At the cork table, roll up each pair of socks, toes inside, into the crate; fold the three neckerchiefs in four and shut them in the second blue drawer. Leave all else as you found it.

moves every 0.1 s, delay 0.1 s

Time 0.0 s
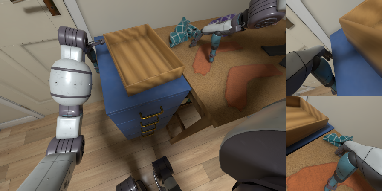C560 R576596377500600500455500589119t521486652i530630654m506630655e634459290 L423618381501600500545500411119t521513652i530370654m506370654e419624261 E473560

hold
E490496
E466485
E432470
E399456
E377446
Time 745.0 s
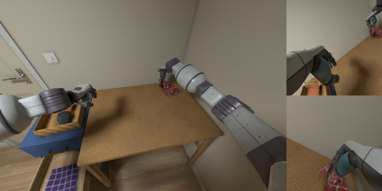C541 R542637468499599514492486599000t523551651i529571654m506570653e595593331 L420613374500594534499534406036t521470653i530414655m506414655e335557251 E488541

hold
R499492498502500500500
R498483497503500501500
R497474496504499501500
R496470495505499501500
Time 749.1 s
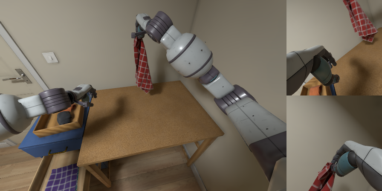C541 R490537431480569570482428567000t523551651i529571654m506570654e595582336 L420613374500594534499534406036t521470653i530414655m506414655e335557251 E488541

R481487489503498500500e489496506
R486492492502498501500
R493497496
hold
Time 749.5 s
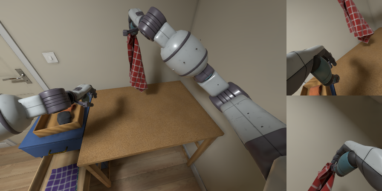C541 R482532426478566572481425563000t523551651i529571654m506570654e590581338 L420614374501594533500533406036t521470653i530414655m506414655e335557251 E488541

hold
hold
hold
hold
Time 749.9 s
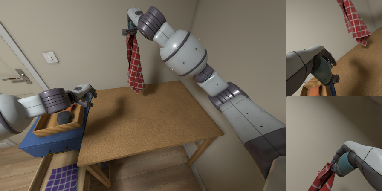C541 R481531426477566572481425563000t523551651i529571654m506570654e590581338 L420613374500594534499534406036t521470653i530414655m506414655e334556251 E488541

hold
hold
hold
hold
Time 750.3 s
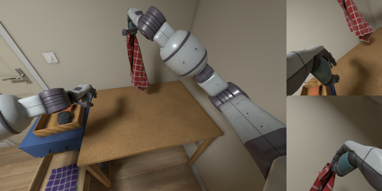C541 R481531426477566572481425563000t523551651i529571654m506570654e590581338 L420613374500594534499534406036t521470653i530414655m506414655e335557251 E488541

hold
hold
hold
hold
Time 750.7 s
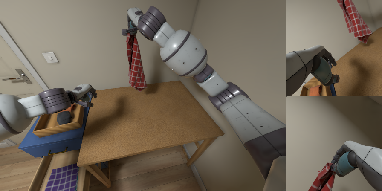C541 R481531426477566572481425563000t523551651i529571654m506570654e590581338 L420613374500594534499534406036t521470653i530414655m506414655e335557251 E488541

hold
hold
hold
hold
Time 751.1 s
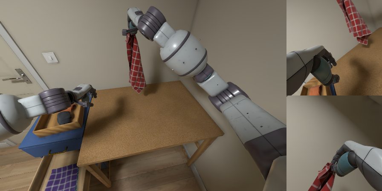C541 R481531426477566572481425563000t523551651i529571654m506570654e590581338 L420613374500594534499534406036t521470653i530414655m506414655e335557251 E488541

hold
hold
hold
hold
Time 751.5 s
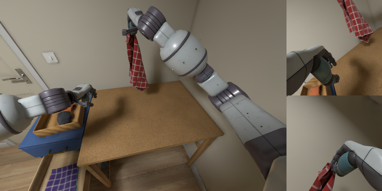C541 R481531426477566572481425563000t523551651i529571654m506570654e590581338 L420613374500594534499534406036t521470653i530414655m506414655e335557251 E488541

hold
hold
hold
hold
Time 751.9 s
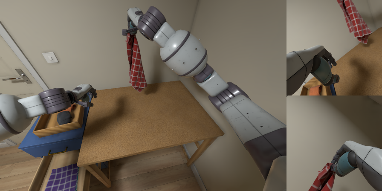C541 R481531426477566572481425563000t523551651i529571654m506570654e590581338 L420613374500594534499534406036t521470653i530414655m506414655e335557251 E488541

hold
hold
hold
hold
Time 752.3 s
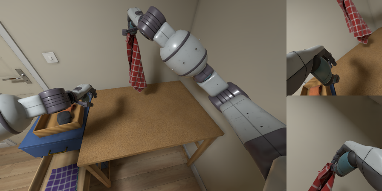C541 R481531426477566572481425563000t523551651i529571654m506570654e590581338 L420613374500594534499534406036t521470653i530414655m506414655e335557251 E488541

hold
hold
hold
hold
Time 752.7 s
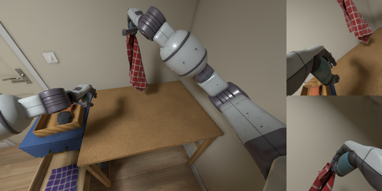C541 R481531426477566572481425563000t523551651i529571654m506570654e590581338 L420613374500594534499534406036t521470653i530414655m506414655e335557251 E488541

hold
hold
hold
hold
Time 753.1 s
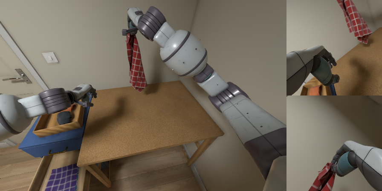C541 R481531426477566572481425563000t523551651i529571654m506570654e590581338 L420613374500594534499534406036t521470653i530414655m506414655e335557251 E488541

hold
hold
hold
hold
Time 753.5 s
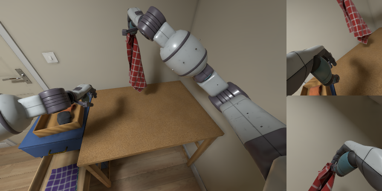C541 R481531426477566572481425563000t523551651i529571654m506570654e590581338 L420613374500594534499534406036t521470653i530414655m506414655e335557251 E488541

hold
hold
hold
hold
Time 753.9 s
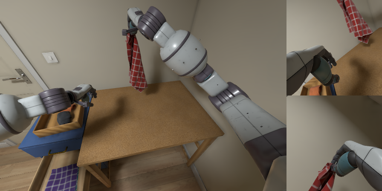C541 R481531426477566572481425563000t523551651i529571654m506570654e590581338 L420613374500594534499534406036t521470653i530414655m506414655e335557251 E488541

hold
R499497500 L499499500501498497500
R499494499501499500500 L499499500502497494500
R498492499501498500500 L498498500502495490500
R498491498501497500500 L498498501503494488500
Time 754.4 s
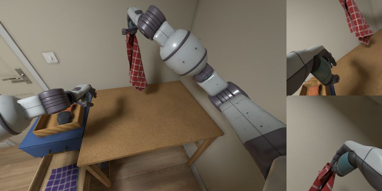C541 R481530426477565572480424562000t523551651i529571654m506570654e590580338 L420613374503594535503535406036t521470653i530414655m506414655e334557250 E488541

R498489499501497501500 L499497502504493487500
R498490499502498501500 L499498502504493487500
R498490499502498501500 L499498503503493487500
R497490498502497501500 L499498503503493487500
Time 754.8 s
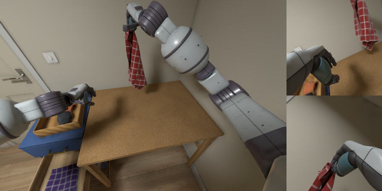C541 R480526426474564572479423560000t523552651i529571654m506570654e590579339 L420612375516590540518537409036t521470653i530414655m506414655e333560247 E488541

R497489498501497501500 L499498503503493488500
R498491499501497500500 L500499503504493488500e500506496
R498490499501497500500 L500498504504493487500
R498490498502497501500 L500499505504493487500
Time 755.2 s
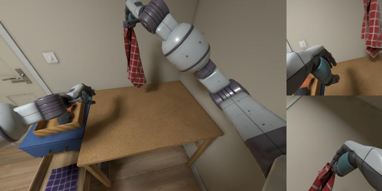C541 R479522425470562572477422558000t523552651i529571654m506570654e590577339 L420611376528585545533536413036t521470653i530414655m506414655e333563244 E488541

R497490498 L500499505503493487500
R497490498502498501500 L501499505503493487500
R496489498502497501500 L501498505504493487500
R497490498501497501500e503493501 L501499505504493488500
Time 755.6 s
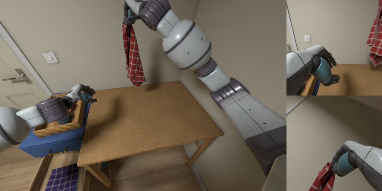C541 R478518424467560573476420555000t523552651i529571654m506570654e590576340 L420610378538576552548532418036t521470653i530414655m506414655e334567243 E488541

R497490499501497500500 L502499505503493488500
R497490499501497500500 L502498506503493487500
R497491499502497501500 L502500506504493487500
R497490498502497501500 L501500507504492487500e504512503
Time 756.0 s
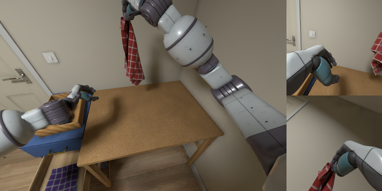C541 R476514424464559572474419553000t523552651i529571654m506570654e590573341 L421609381546566560561526425036t521470653i530414655m506414655e335573243 E488541

R497490498 L502499507503492487500
R497490498501498501500 L503498507503493488500
R496491498501497501500 L503500507504493488500
R496491498502497501500 L503500507504493487500
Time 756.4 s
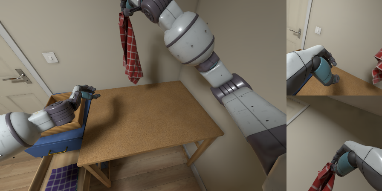C541 R475510423461557572473418550000t523552651i529571654m506570654e590572341 L422608384550554567572517433036t521470653i530414655m506414655e337578245 E488541

R496489498502497501500 L503499508503493487500
R496490498502497500500 L503499508503493488500
R497490498501497500500 L504500508504495488500
R497490498501497501500 L504500508506497488500t500501500i500499499m500499499
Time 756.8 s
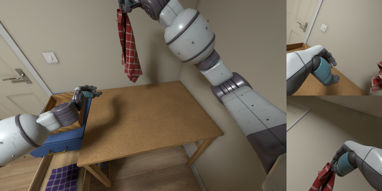C541 R473506422458555572472417547000t523552651i529571654m506570654e589570342 L424607388552542574580506441036t521470653i530414655m506413655e340585247 E488541

R497490498501497501500 L505499509507501489500e510526495
R496490498501496501500 L506500510508504490500i500499500m500499500e513532492
R496490498501496501500 L507500511509506490500t500501500e515536491
R496491499501496501500 L509501512510507490500i500499500e519539492
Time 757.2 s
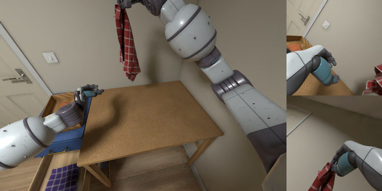C541 R471502421454554571471416545000t523552651i529571654m506570654e589568342 L426606391558527577580498440038t521471653i530413654m506413654e344594245 E488541

R496491499500496500500 L512501514510507490500e524543494
R496489498501496500500 L513500515510506490500t500501500m500499500e530546497
R496489497501496501500 L515500516510506490500e536549499
R496492498500496501500 L516501516510506490500t500501500i500499500e542551500
